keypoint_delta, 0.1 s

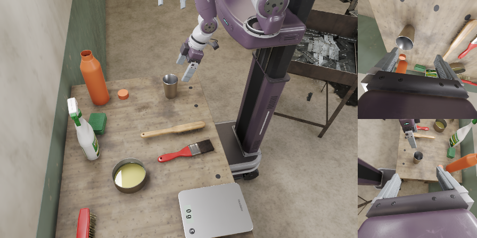R -28 542 1087, 1 73 -68, -88 -31 -35, 94. L 17 696 845, -38 93 -3, 20 5 -98, 94. Camera 882, 0 76 64, 100 0 0

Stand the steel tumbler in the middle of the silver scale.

R500500501499500499499500499 L511545525443478509487484513
